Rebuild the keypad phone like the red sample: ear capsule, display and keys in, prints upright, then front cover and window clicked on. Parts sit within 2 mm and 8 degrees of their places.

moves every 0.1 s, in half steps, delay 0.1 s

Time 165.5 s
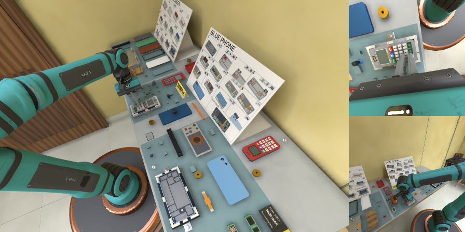C550 R429652399509597476407500463008

hold
R498500501500500500506
R498498501
hold
hold
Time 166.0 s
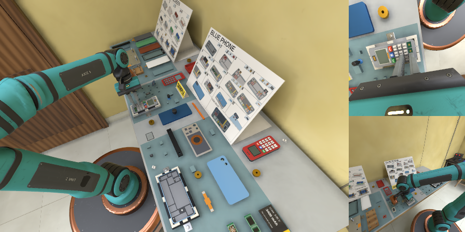C550 R429652399509597476407500463014

hold
hold
R499492498
R497484499
R495474506
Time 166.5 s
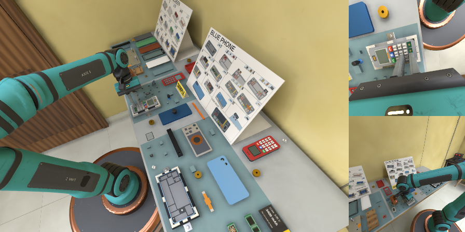C550 R429651399509597476407500463014

R493472515
R492476520
R491484518
R492490513
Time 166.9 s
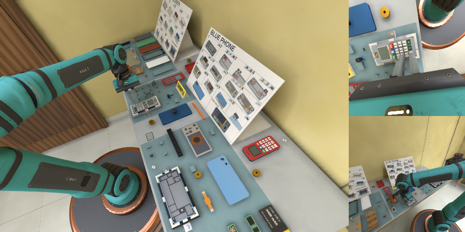C550 R428647401510597476407500463014

hold
hold
hold
R509482477503506501500
